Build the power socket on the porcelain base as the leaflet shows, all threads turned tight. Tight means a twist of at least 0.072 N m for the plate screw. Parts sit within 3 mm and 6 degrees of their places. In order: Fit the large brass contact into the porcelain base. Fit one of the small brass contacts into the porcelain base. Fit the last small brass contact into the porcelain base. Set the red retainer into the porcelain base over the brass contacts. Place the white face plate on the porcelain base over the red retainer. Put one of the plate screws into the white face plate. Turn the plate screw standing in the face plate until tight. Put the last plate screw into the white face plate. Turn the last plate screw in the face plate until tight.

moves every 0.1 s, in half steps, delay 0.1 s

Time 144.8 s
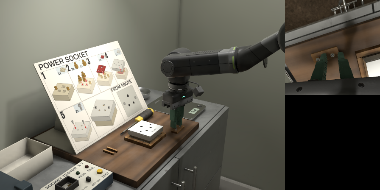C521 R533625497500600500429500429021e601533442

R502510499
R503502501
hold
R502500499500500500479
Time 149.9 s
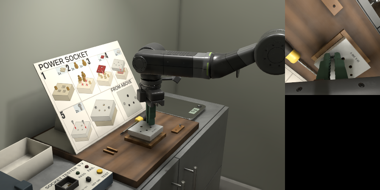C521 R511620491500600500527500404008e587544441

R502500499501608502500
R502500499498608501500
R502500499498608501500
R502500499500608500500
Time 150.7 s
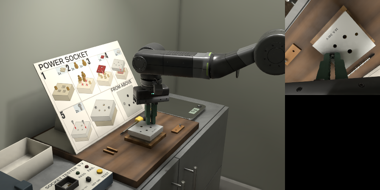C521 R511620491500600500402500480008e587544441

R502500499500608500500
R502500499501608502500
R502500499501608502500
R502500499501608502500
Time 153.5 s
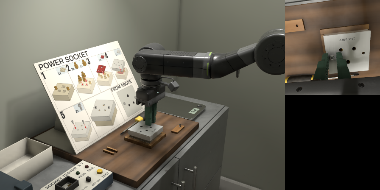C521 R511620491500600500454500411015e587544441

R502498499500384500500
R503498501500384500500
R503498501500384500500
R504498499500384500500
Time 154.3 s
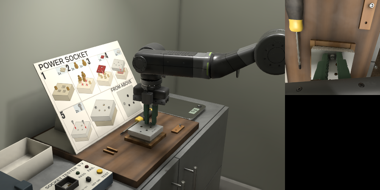C521 R511620491500600500596500474015e587544441

R503498501500384500500
R503498501500386500500
R502498499500404500500
R502498499500426500485
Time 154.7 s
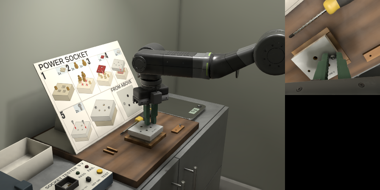C521 R511620491500600500582500557015e587544441

R504498499500458500500
hold
hold
hold
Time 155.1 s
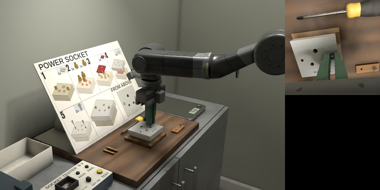C521 R511620491501600500557500582008e587544441

hold
R502498499501530502500
R502498499501562502500
R502498499498588501500
R502498499498606501500
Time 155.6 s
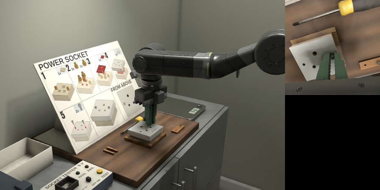C521 R511620491500600500575500567008e587544441

R502498499500614500500
R502498499500616500500
R502498499501616502500
R502498499501616502500
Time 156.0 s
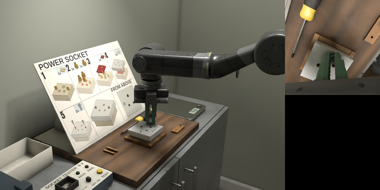C521 R511620491500600500599500489008e587544441

R502498499500618500500
R502498499500618500500
R502498499500616500500
R502498499500616500500
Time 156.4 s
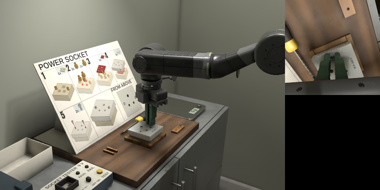C521 R511620491500600500554500416008e587544441

R502498499501616502500
R502498499501616502500
R502498499500616500500
R502498499500618500500
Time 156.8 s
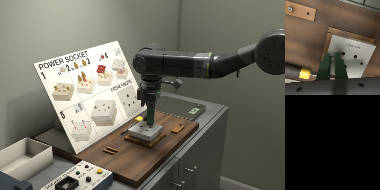C521 R511620491500600500469500405008e587544441

R502498499501618502500
R502498499501616502500
R502498499501616502500
R502498499498616501500
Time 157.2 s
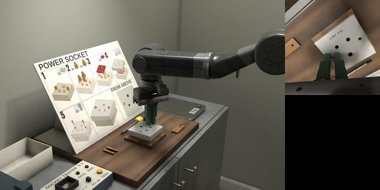C521 R511620491500600501406501465008e587544441

R502498499498616501500
R502498499501616502500
R502498499501616502500
R502498499500618500500
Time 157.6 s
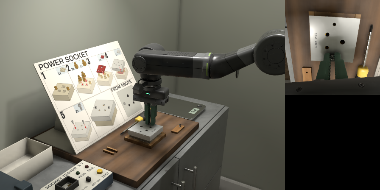C521 R511620491500600500413500550008e587544441

R502498499500618500500
R502498499500612500500
R502498499501596502500
R502498499501574502510
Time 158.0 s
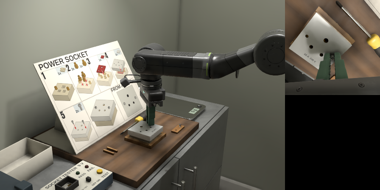C521 R511620491501600500483500599008e587544441

R502498499500542500507
hold
hold
R504498501500494500500
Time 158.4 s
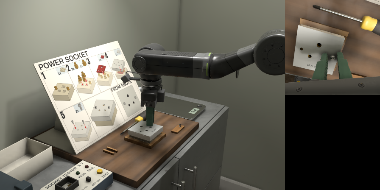C521 R511620491500600500519500598018e587544441

R503498501500470500500
R502498499500442500500
R502498499500414500500
R502498499500394500500
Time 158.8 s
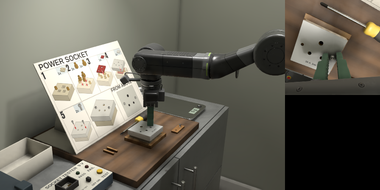C521 R511620491501600500496500600015e587544441

R503498501500386500500
R504498499500382500500
R504496499500382500500
R502496499498384501500
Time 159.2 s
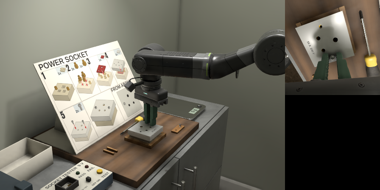C521 R511620491501600500422500563015e587544441

R503498501498384501500
R503500501500384500500
R502498499500384500500
R502498499500384500500
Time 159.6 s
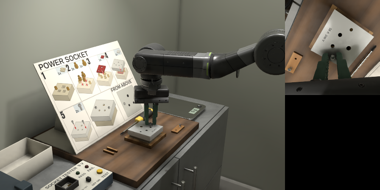C521 R511620491500600500402500480015e587544441

R502498499500384500500
R502498499500382500500
R502498499500382500500
R504498501500384500500
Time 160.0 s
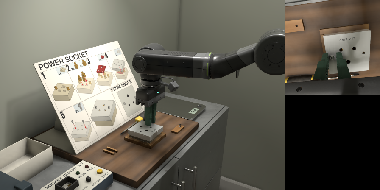C521 R511620491500600500454500411015e587544441

R504498501500384500500
R502498499500384500500
R502498499500384500500
R502498499500384500500
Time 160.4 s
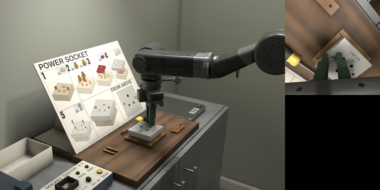C521 R511620491500600500540500408015e587544441

R502498499500384500500
R502498499500382500500
R503498501500382500500
R503498501500384500500
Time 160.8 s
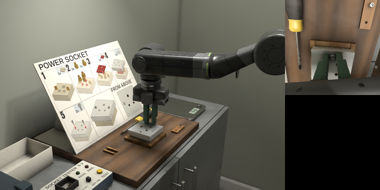C521 R511620491500600500596500473015e587544441

R502498499500384500500
R504498499500386500500
R504498499500404500500
R502498499498428501485
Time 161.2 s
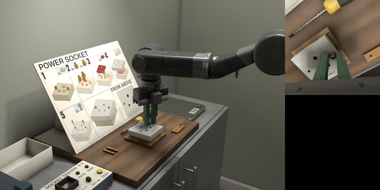C521 R511620491501600500582499557015e587544441

R502498499498460501500
R503498501501486502500
hold
hold
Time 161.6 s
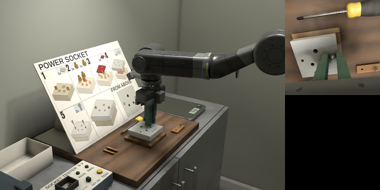C521 R511620491500600500557500582015e587544441

hold
hold
hold
R502498499500530500500
R502498499500562500500
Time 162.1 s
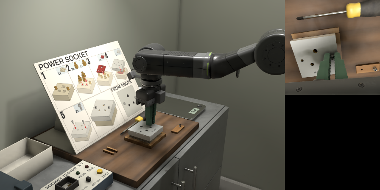C521 R511620491500600500560500580008e587544441

R502498499500588500500
R502498499500606500500
R502498499500614500500
R502498499500616500500
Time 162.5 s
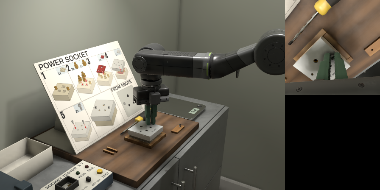C521 R511620491500600500598500522008e587544441

R502498499500616500500
R502498499500616500500
R502498499501616502500
R502498499501618502500
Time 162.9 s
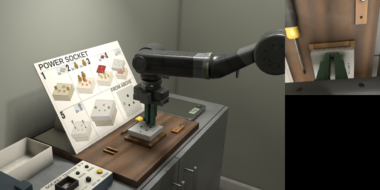C521 R511620491500600500579500438008e587544441

R502498499500618500500
R502498499500616500500
R502498499500616500500
R502498499500616500500
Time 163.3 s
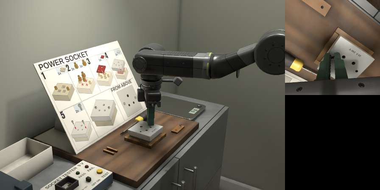C521 R511620491500600500501500400008e587544441

R502498499501616502500
R502498499501616502500
R502498499500618500500
R502498499500618500500
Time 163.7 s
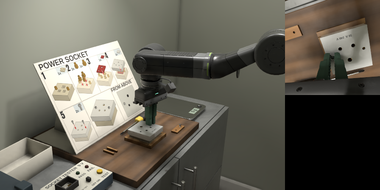C521 R511620491500600500423500436008e587544441

R502498499501616502500
R502498499501616502500
R502498499501616502500
R502498499501616502500
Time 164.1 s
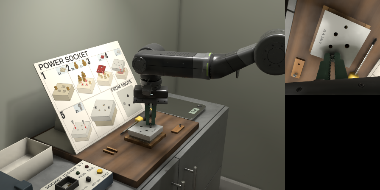C521 R511620491501600500402500519008e587544441

R502498499501616502500
R502498499499618503500
R502498499499618503500
R502498499500612500500
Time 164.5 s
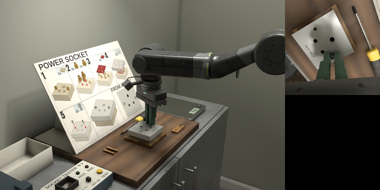C521 R511620491500600500453500589008e587544441

R502498499500596500500
R502498499500574500510
R502498499500542500507
hold
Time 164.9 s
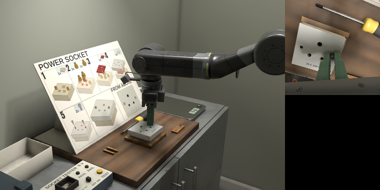C521 R511620491500600500516500599008e587544441

hold
hold
hold
R504498501500494500500
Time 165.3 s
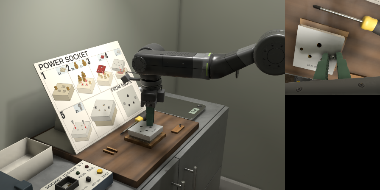C521 R511620491500600500519500598015e587544441

R504498501500470500500
R502498499500442500500
R502498499500414500500
R502498499500394500500
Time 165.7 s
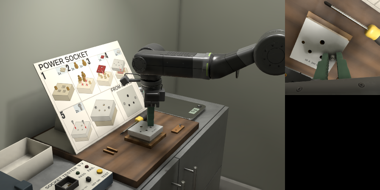C521 R511620491501600500487500599015e587544441

R503498501500386500500
R502498499498384501500
R502498499498384501500
R503498501500384500500
